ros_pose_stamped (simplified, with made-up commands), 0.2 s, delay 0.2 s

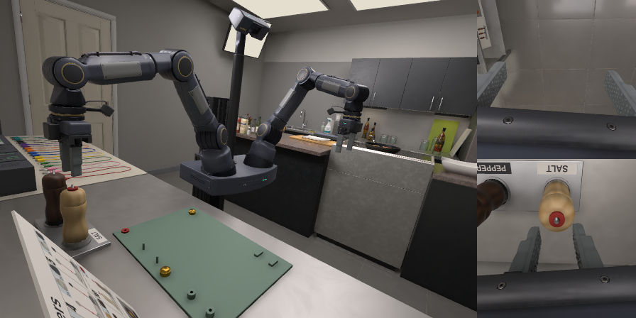R 174 -726 1081, -1 0 -100, 98 21 -1, 35. L 483 167 1139, 0 0 -100, 0 100 0, 110. Base. Camera 838 -842 1291, -67 70 -25, 70 70 11
right_pose: {position: {x: 0.1738, y: -0.7258, z: 1.0807}, orientation: {x: -0.627, y: -0.779, z: 0.003, w: 0.001}}
right_gripper: {position: 0.0354}
left_pose: {position: {x: 0.4831, y: 0.1665, z: 1.1388}, orientation: {x: 0.000, y: -1.000, z: -0.001, w: 0.001}}
left_gripper: {position: 0.1100}
base: {forward: 0.0000, left: 0.0000, turn_left: 0.000}

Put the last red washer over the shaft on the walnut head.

right_pose: {position: {x: 0.1724, y: -0.7241, z: 1.0821}, orientation: {x: -0.627, y: -0.779, z: 0.003, w: 0.001}}
left_pose: {position: {x: 0.4816, y: 0.1685, z: 1.1392}, orientation: {x: 0.000, y: -1.000, z: 0.000, w: 0.001}}
base: {forward: -0.0287, left: 0.0443, turn_left: -0.026}
